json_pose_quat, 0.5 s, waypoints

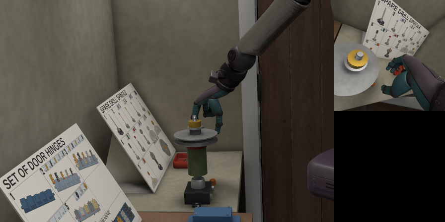R 538 98 179, -1 -1 -100, 97 24 -1, 44, tips 15 17 124, 24 76 126, 6 77 126, -10 40 66, -22 39 59. Base. Camera -562 1080 559, 78 -59 -21, -61 -79 -7
{"arm": {"position": [0.538, 0.098, 0.179], "rotation": [0.000, -0.616, -0.788, 0.005], "gripper": 0.044, "thumb": [0.015, 0.017, 0.124], "index": [0.024, 0.076, 0.126], "middle": [0.006, 0.077, 0.126], "ring": [-0.010, 0.040, 0.066], "little": [-0.022, 0.039, 0.059]}, "base": [0.000, 0.000, 0.000]}

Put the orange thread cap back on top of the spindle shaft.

{"arm": {"position": [0.546, 0.082, 0.050], "rotation": [0.002, -0.400, -0.917, 0.000], "gripper": 0.045, "thumb": [0.014, 0.017, 0.125], "index": [0.024, 0.077, 0.125], "ring": [-0.010, 0.040, 0.065], "little": [-0.021, 0.039, 0.059]}}
